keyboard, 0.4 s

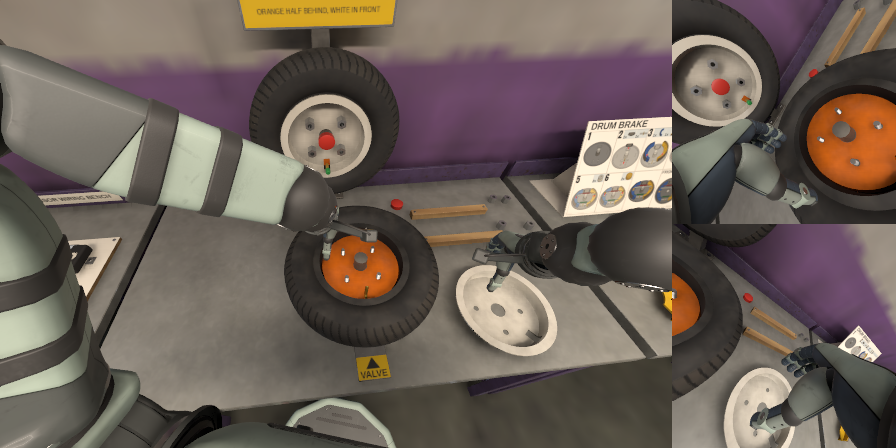R 293 415 245, -3 100 -4, 37 5 93, 70, tips 13 -2 104, 17 81 105, 3 81 105, -11 81 102. L -14 418 315, -1 100 -8, -9 -8 -99, 70, tips 12 2 105, 18 -81 105, 4 -81 105, -10 -81 102. Base. Camera 638, 0 76 65, 100 0 0

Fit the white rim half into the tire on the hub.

R> d21 f3 w1 k3 q26 l4 L> d21 f3 s31 k2 e13 j2
